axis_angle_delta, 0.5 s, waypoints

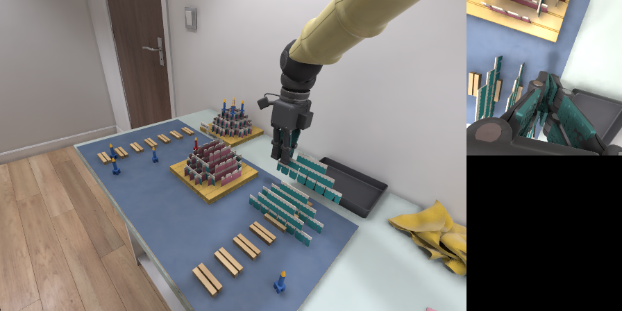R 757 -304 921, 0 1 -100, 85 -53 -1, 1. Camera 232 -288 1229, 83 18 -53, 25 -97 6

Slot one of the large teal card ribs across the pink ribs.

position: 0.1 0.0 2.4; rotation: -0.23 0.95 0.20 0.3; gripper: 0.0
